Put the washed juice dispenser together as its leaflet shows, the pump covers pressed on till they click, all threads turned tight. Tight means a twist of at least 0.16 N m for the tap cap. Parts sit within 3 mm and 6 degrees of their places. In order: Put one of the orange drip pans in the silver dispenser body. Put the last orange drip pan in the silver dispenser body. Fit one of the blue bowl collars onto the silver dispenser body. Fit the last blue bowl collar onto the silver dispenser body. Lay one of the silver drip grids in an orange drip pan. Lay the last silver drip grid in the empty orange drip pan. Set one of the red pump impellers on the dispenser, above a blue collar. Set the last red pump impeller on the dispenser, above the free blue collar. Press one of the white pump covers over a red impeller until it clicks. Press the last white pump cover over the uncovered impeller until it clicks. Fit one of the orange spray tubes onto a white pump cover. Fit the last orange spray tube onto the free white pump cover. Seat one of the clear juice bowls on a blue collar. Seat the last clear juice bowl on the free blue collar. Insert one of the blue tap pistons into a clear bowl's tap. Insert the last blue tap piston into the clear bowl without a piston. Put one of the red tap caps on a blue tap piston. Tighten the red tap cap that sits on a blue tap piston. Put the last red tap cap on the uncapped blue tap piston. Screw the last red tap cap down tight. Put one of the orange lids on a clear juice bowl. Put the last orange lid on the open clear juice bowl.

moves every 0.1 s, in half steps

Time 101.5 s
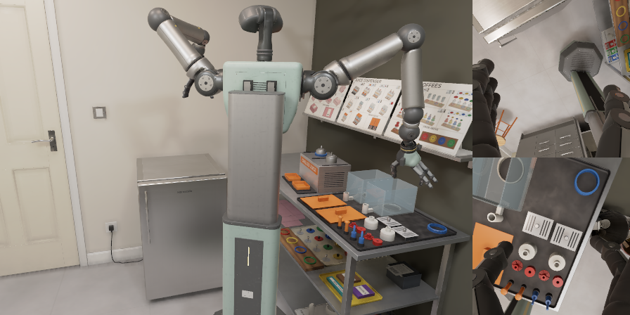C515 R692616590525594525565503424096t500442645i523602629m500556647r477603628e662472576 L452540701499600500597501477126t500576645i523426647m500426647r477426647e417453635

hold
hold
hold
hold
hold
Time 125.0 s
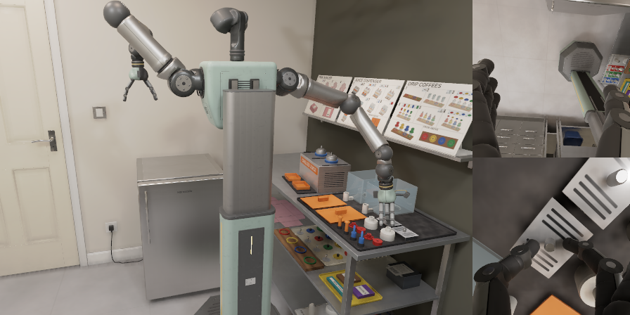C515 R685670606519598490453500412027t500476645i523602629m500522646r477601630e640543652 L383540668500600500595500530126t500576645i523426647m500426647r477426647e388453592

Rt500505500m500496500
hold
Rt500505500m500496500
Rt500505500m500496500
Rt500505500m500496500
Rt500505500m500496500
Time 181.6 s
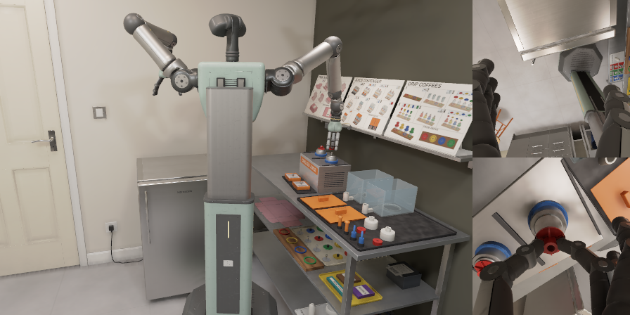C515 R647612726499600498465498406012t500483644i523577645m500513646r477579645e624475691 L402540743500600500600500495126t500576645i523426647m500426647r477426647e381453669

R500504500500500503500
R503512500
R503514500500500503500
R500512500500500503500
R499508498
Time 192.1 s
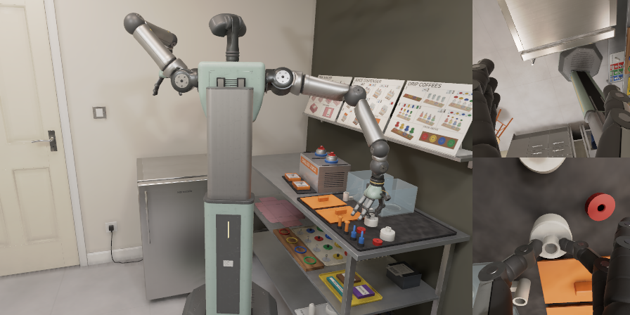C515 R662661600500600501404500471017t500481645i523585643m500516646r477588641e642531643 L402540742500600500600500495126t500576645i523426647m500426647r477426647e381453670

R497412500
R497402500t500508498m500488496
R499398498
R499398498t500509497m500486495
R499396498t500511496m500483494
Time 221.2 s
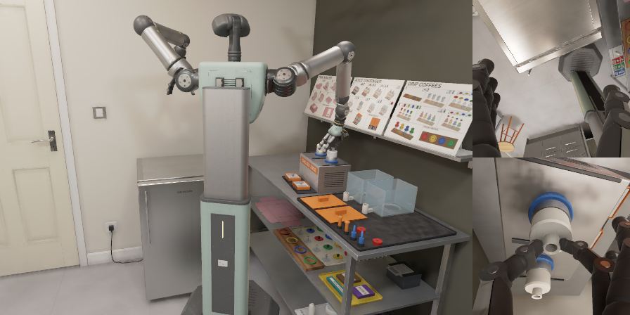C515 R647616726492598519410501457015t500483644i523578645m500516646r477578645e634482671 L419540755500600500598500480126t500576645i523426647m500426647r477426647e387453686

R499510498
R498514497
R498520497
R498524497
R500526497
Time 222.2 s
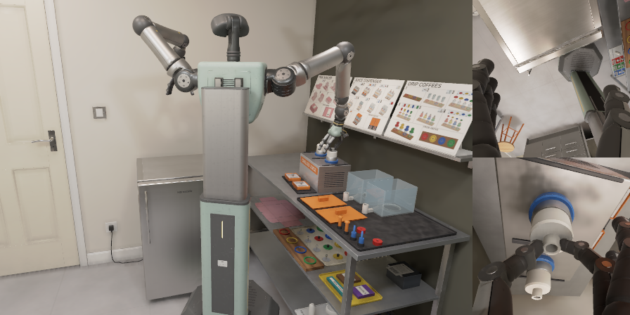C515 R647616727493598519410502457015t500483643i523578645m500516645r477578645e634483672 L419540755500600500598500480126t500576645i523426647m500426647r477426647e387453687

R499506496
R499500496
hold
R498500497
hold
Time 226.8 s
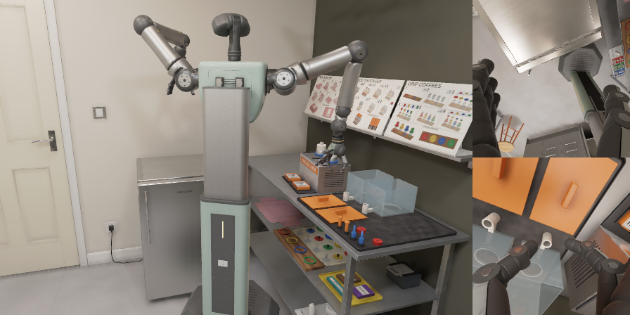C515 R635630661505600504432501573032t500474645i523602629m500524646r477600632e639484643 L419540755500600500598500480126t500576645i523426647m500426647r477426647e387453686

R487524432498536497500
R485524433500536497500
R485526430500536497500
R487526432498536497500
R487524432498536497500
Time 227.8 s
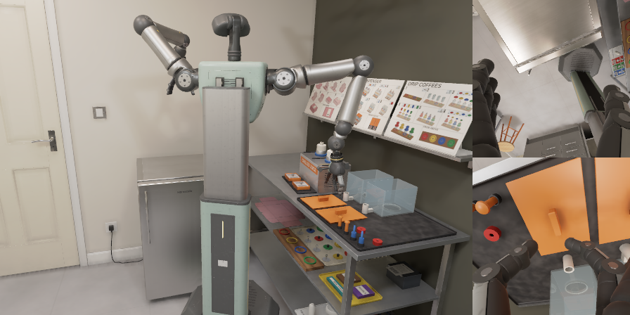C515 R628645624513599497496504600032t500474645i523602629m500524646r477600632e644501634 L419540755500600500598500480126t500576645i523426647m500426647r477426647e387453686

R485528433501536494500
R485528433501536494500
R486526434501536494500
R486526434501534494500
R486526437501532492500
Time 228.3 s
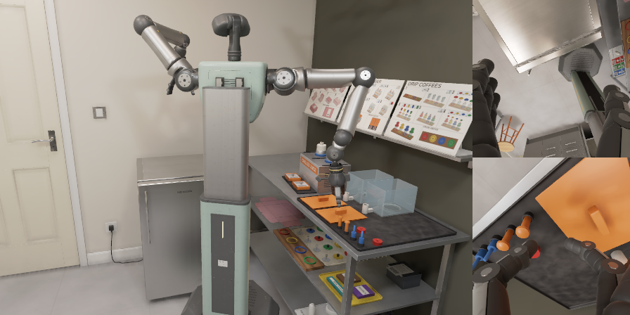C515 R625652606516598492530503595032t500474645i523602629m500524646r477600632e645513629 L419540755500600500598500480126t500576645i523426647m500426647r477426647e387453687

R488524443502530493500
R489516457502522496500
R493510472500514497500
R496504485499508498500
hold
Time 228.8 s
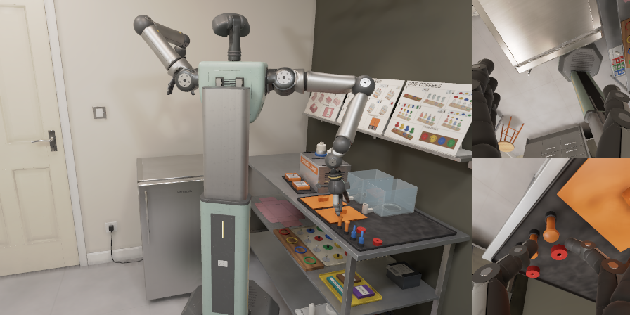C515 R623657596518598490547500588032t500474645i523602629m500524646r477600632e644521625 L419540755500600500598500480126t500576645i523426647m500426647r477426647e387453687

hold
R499500498
R499502498
R500512497
R502524499502500499500
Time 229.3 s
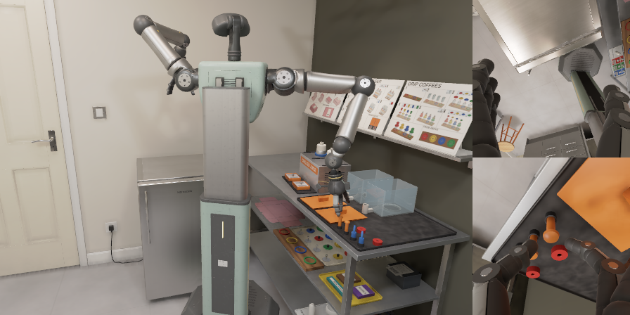C515 R623658596518598490547500588032t500474645i523602629m500524646r477600632e644521625 L419540755500600500598500480126t500576645i523426647m500426647r477426647e387453687

R503532498
R506534495
R505528496
R503518498
R500510497
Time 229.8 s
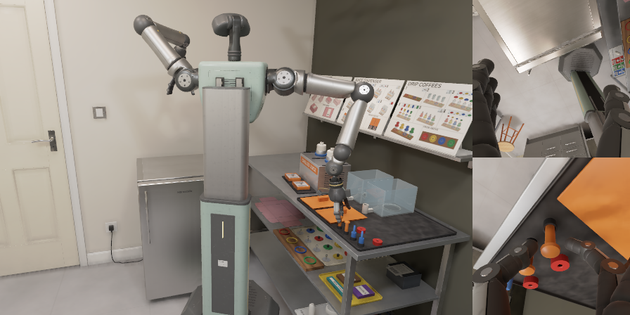C515 R624666596519598490547500588032t500474645i523602629m500524646r477600632e643528623 L420540755500600500598500480126t500576645i523426647m500426647r477426647e387453687

hold
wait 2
Rt500503500m500498500r500503497
Rt500505500m500496500
hold
Rt500505500m500496500
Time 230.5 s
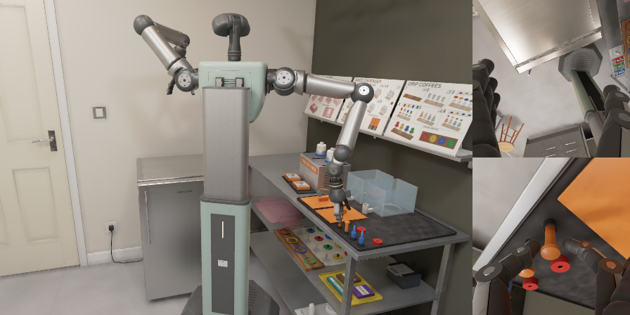C515 R624666596519598490547500588024t500479645i523602629m500521646r477599632e642528623 L419540755500600500598500480126t500576645i523426647m500426647r477426647e387453687

Rt500505500m500496500
Rt500505500m500496500
Rt500505500m500496500
Rt500505500m500496500
Rt500505500m500496500
Rt500504500m500496500
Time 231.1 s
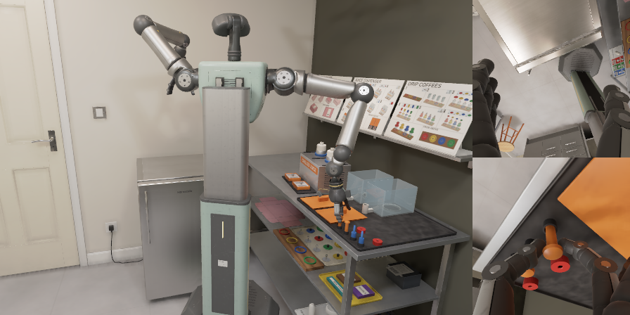C515 R624666596519598490547500588013t500485645i523602629m500516646r477599632e642528623 L419540755500600500598500480126t500576645i523426647m500426647r477426647e387453687

Rt500499500m500501500
Rt500503499i500499501m500494498r500503497
Rt500507497i500494505m500488495r500499500
Rt500510495m500484493r500496503
Rt500510496i500494505m500486494r500495504
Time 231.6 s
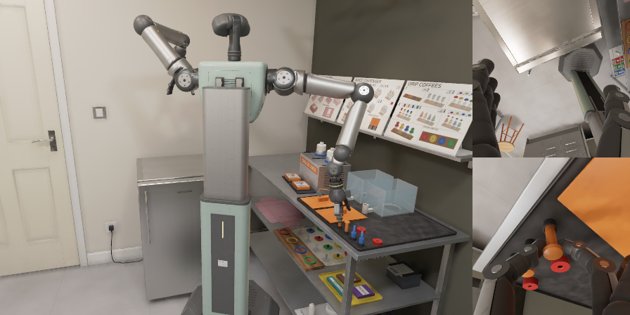C515 R624666596519598490547500588009t500487644i523598633m500514646r477595636e642528623 L419540755500600500598500480126t500576645i523426647m500426647r477426647e387453687

Rt500510496i500494505m500485494r500496503
Ri500493505r500497502
Rt500506498i500493505m500490497
Rt500503499i500493504m500494498
R499492498i500494504r500503498
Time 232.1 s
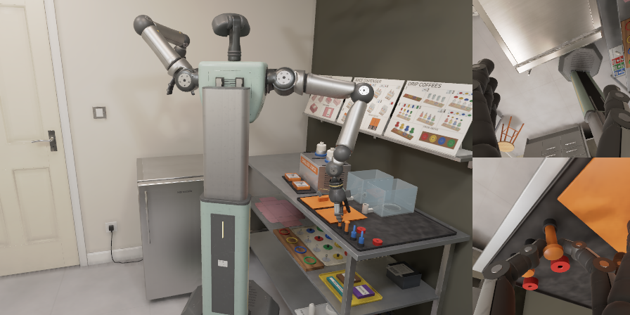C515 R624666596519598490547500588009t500487644i523591639m500514646r477587641e642528623 L419540755500600500598500480126t500576645i523426647m500426647r477426647e387453687

R499482498
R499470498i500496502r500505497
R499462498i500499500
R499462498
R498468497i500499500
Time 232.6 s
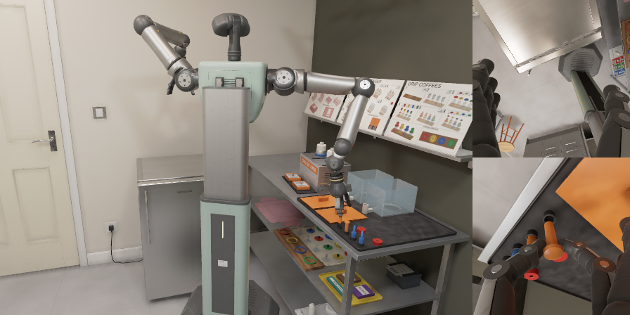C515 R624659596519598490547500588010t500486644i523585642m500514646r477591638e644522625 L419540755500600500598500480126t500576645i523426647m500426647r477426647e387453687

R499478498
hold
hold
hold
R499498498
B500501501
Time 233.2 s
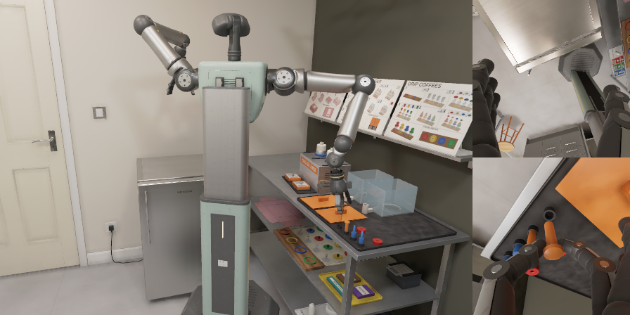C515 R624656596519598490547500588010t500486644i523583642m500514646r477592638e644520626 L419540755500600500598500480126t500576645i523426647m500426647r477426647e387453687

B504505509
B511513525
B518522542
B522530555
B526535563
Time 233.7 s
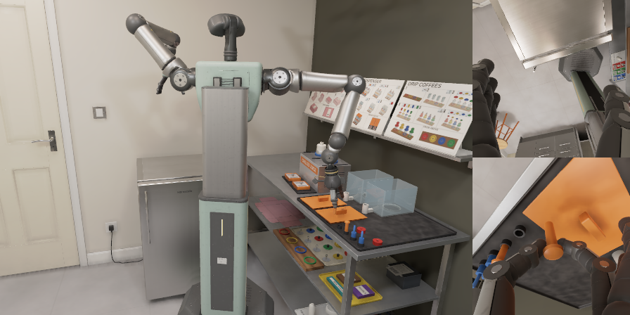C515 R622656618519598493536499593010t500486644i523583642m500514646r477592638e637520651 L400539752499600500600501491126t500576645i523426647m500426647r477426647e375453682

B526535563
B524532559
B519526550
B513518535
B506508517
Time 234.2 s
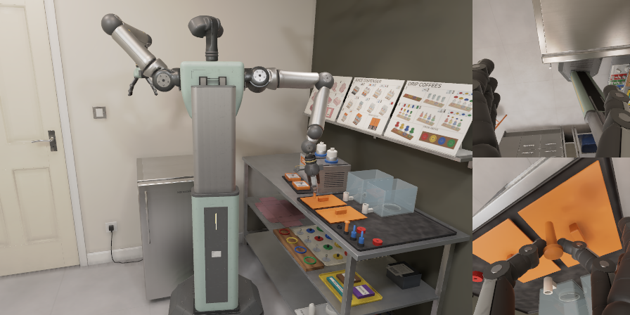C515 R608655657521598496518500598010t500486644i523583642m500514646r477592638e618520692 L364541747500600499599500511126t500576645i523426647m500426647r477426647e355453669

hold
hold
hold
hold
hold
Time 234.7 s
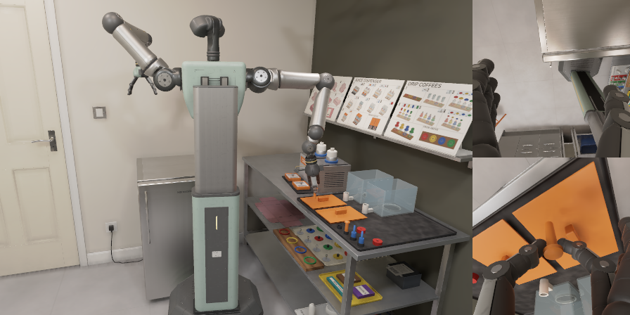C515 R609656659521598497516500599010t500486644i523583642m500514646r477592638e617520694 L364540745499600500599501512126t500576645i523426647m500426647r477426647e355453670

hold
hold
hold
hold
R502480503
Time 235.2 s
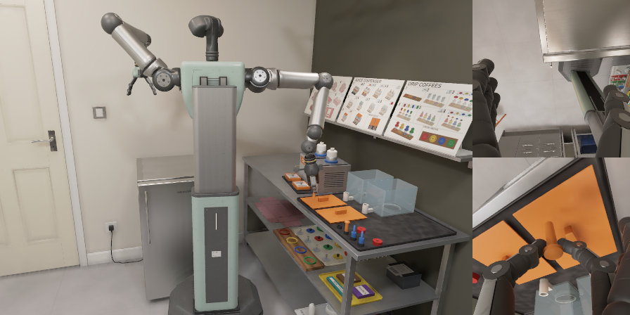C515 R608656659521598497516500599010t500486644i523583642m500514646r477592638e617520694 L363540745500600500599500512126t500576645i523426647m500426647r477426647e355453670

R503456513502502499500
R506436533503506500500
R511424555503508500500
R516424572503506500500
R519430579503506500500t500505499m500493498
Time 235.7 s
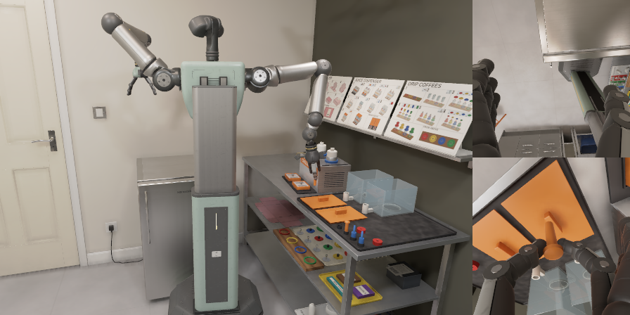C515 R611641669521598498520498598010t500486644i523583642m500514646r477592638e614500702 L363540745500600500599500512126t500576645i523426647m500426647r477426647e355453670

R522434585503508500500
R523440587503508500500i500499501r500499500
R523444587503506500500t500505498m500492497r500499501
R524444591503506500500i500498501m500491497r500498502
R522448589503506500500i500497502m500490496r500495503
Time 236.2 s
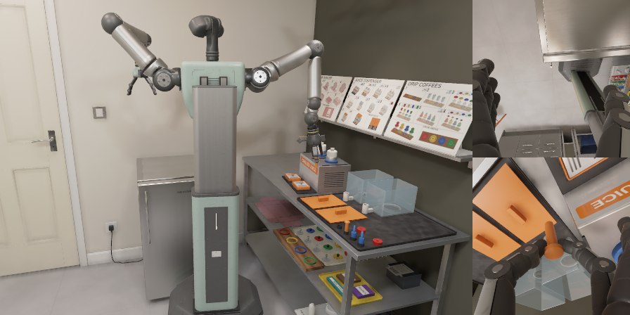C515 R617623696521598499527495596010t500487645i523582643m500514646r477591638e604477709 L363540745500600500599500512126t500576645i523426647m500426647r477426647e355453669

R525450593502508499500i500496502r500498502e457446524
R526452594502508499500e460454524
R526454594503506500500e467464519
R529458594503504500500e472472517
R531462593502504499500e480482513
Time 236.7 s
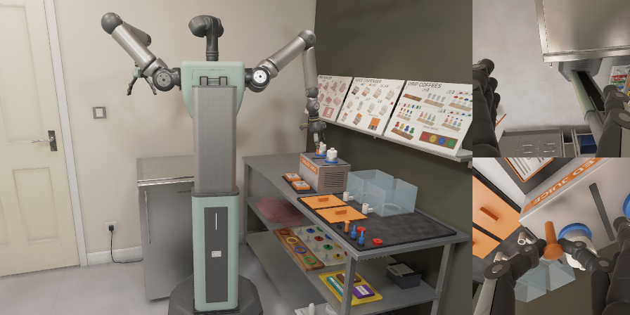C515 R625610722521598500533493594009t500487645i523579645m500514646r477587641e594465715 L363540745500600500599500512126t500576645i523426647m500426647r477426647e354453669

R533464596e495492497
R533466596e502502499
R534470598e508512501
R536474597e513522507
R535478592e509526521
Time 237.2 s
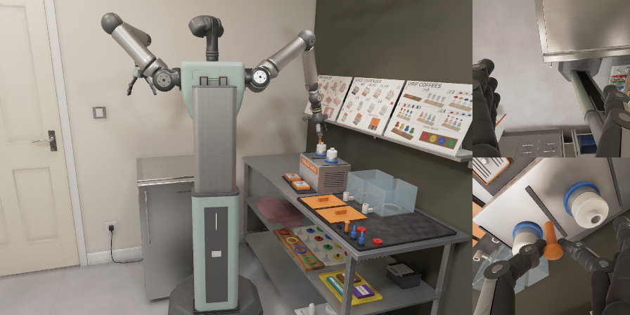C515 R634601750522598500535493594009t500487645i523579645m500514646r477587641e595466715 L363540745500600500599500512126t500576645i523426647m500426647r477426647e355453669

R532482582e503524533
R526488561e499520531
R515492539
R505496516
hold
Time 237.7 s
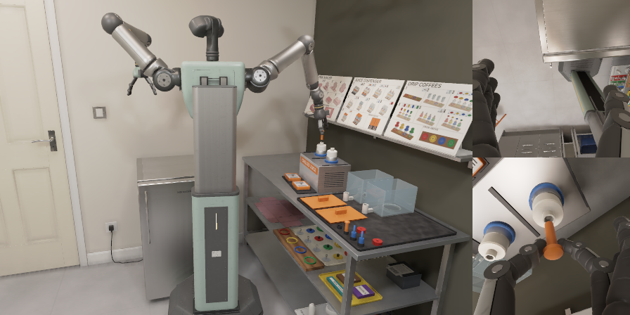C515 R640599765522598500535493594009t500487645i523579645m500514646r477587641e595471722 L363540745500600500599500512126t500576645i523426647m500426647r477426647e354453669

hold
hold
hold
R499498498
hold
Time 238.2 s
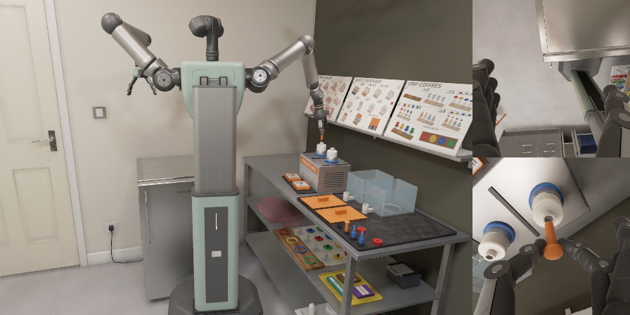C515 R640599765522598500534492594009t500487645i523579645m500514646r477587641e595471721 L363540745500600500599500512126t500576645i523426647m500426647r477426647e354453669

hold
R498496497
hold
hold
hold
R502506499502500499500
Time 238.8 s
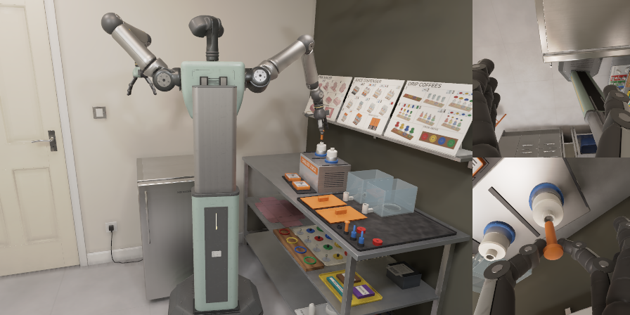C515 R640598765522598500534492594009t500487645i523579645m500514646r477587641e595471721 L363540745500600500599500512126t500576645i523426647m500426647r477426647e354453669

R503514498
R502516496502500499500
R500512497
R500506497
hold
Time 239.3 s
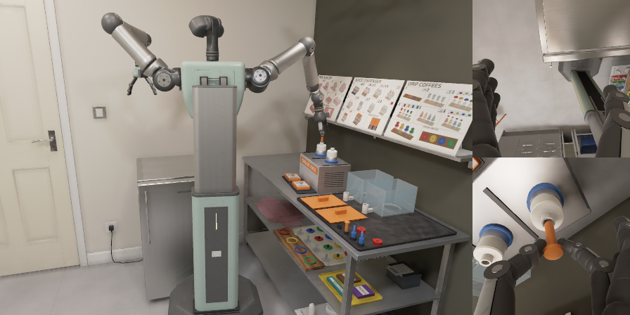C515 R640602765522597501534491593009t500487645i523579645m500514646r477587641e596473722 L363540745500600500599500512126t500576645i523426647m500426647r477426647e354453669

hold
R498498497
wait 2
R499500498
R498506497
R499508496
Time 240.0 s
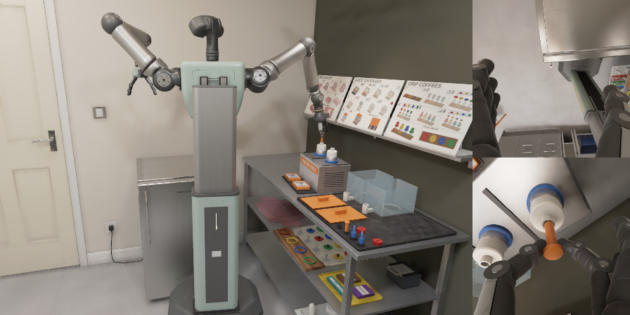C515 R640603765523597501534491593009t500487645i523579645m500514646r477587641e597474722 L363540745500600500599500512126t500576645i523426647m500426647r477426647e354453669

R499510496502500499500
R499510498
R499508498
R500508497
R499508498
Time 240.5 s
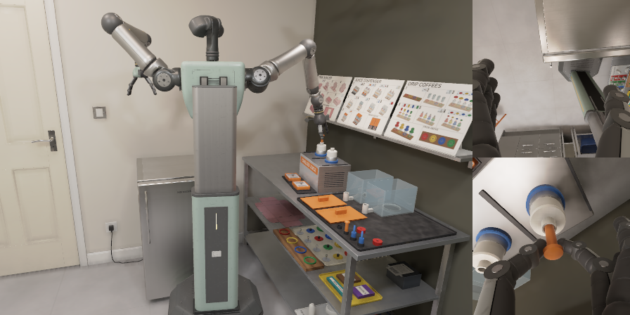C515 R640607764523597501534491593009t500487645i523579645m500514646r477587641e598476722 L363540745500600500599500512126t500576645i523426647m500426647r477426647e354453669

R499510498
R498506497
R498502497t500506498i500499500
Rt500507497m500489496
R500502497t500508496m500488495
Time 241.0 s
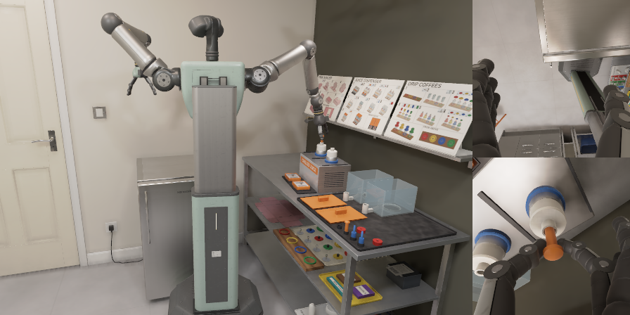C515 R640607765523597502534490593009t500487645i523578645m500514646r477587641e598477723 L363540745500600500599500512126t500576645i523426647m500426647r477426647e354453669

Rt500509496m500486494
R499498498t500509496m500485494
hold
hold
hold
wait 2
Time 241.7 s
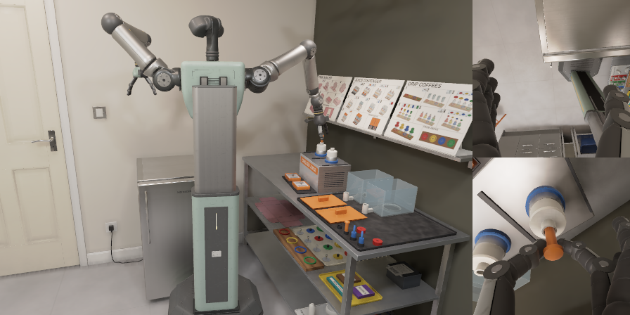C515 R640607765523597501534491593008t500487644i523578645m500513646r477587641e598477723 L363540745500600500599500512126t500576645i523426647m500426647r477426647e355453669

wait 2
Rt500507498m500489496r500501499
Rt500502499m500496499
Rt500499500m500501500r500501500
Rr500502499
Rt500499500m500501500
Rt500499500
Rt500497500m500503500
